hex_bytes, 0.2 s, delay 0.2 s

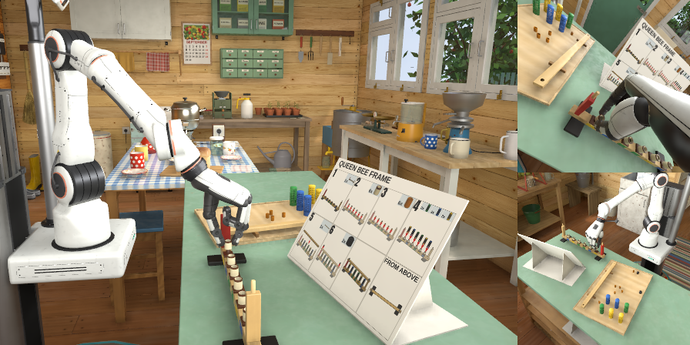R -73 406 997, 0 100 0, 98 0 21, 3, tips 22 48 177, 22 83 178, 9 62 93, -14 60 83, -31 58 76. Base. Camera 486, 0 23 97, 100 -1 0

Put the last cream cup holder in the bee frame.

7FB80483D800800800FFF80C8547EF80B7B17F18017F97DB8017FD7DC7F78087E2800800800
